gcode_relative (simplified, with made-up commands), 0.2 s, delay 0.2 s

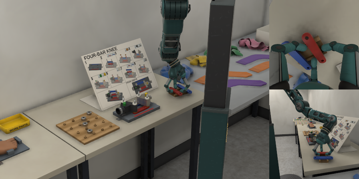R 122 -435 16, 0 0 -100, 97 -24 0, 46, tips 0 -31 136, 27 16 136, -27 16 136. Base. Camera -185 1736 1052, 22 -88 -42, -97 -24 -1

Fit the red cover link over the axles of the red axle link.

G91 G1 X0.0 Y0.0 Z0.0 A0.0 B0.0 C0.0 S39.2
M100 (thumb) 0.0 3.9 0.1
M100 (index) -3.7 -2.8 0.1
M100 (middle) 4.1 -3.1 0.0
